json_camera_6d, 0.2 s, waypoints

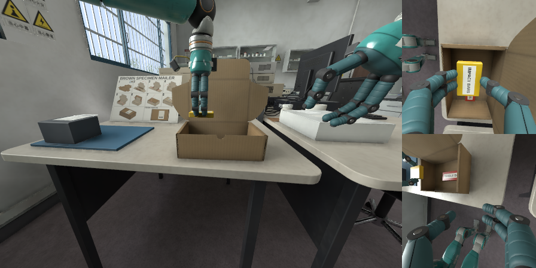R 248 -49 271, -48 73 50, 88 44 20, 48, tips 0 -33 146, 12 33 147, -12 32 147. L 1 -72 393, 0 95 31, 8 -31 95, 40, tips 0 28 145, 12 -28 146, -12 -28 146. Base. Head 7 18. Camera 183, 0 -95 -31
{"right": {"position": [0.248, -0.049, 0.271], "rotation": [0.070, -0.531, 0.844, 0.876, 0.437, 0.202], "gripper": 0.048, "thumb": [0.000, -0.033, 0.146], "index": [0.012, 0.033, 0.147], "middle": [-0.012, 0.032, 0.147]}, "left": {"position": [0.001, -0.072, 0.393], "rotation": [-0.997, -0.020, 0.078, 0.081, -0.305, 0.949], "gripper": 0.040, "thumb": [0.000, 0.028, 0.145], "index": [0.012, -0.028, 0.146], "middle": [-0.012, -0.028, 0.146]}, "base": [0.000, 0.000, 0.000], "head": [0.119, 0.320]}

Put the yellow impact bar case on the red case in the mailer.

{"right": {"position": [0.247, -0.049, 0.272], "rotation": [0.079, -0.525, 0.847, 0.874, 0.445, 0.194], "gripper": 0.048, "thumb": [0.000, -0.033, 0.146], "index": [0.012, 0.032, 0.147], "middle": [-0.012, 0.033, 0.146]}, "left": {"position": [0.085, -0.054, 0.399], "rotation": [-0.990, -0.038, 0.133, 0.138, -0.315, 0.939], "gripper": 0.026, "thumb": [0.000, 0.014, 0.140], "index": [0.012, -0.017, 0.143], "middle": [-0.012, -0.017, 0.144]}, "base": [0.001, 0.000, 0.000], "head": [0.108, 0.307]}
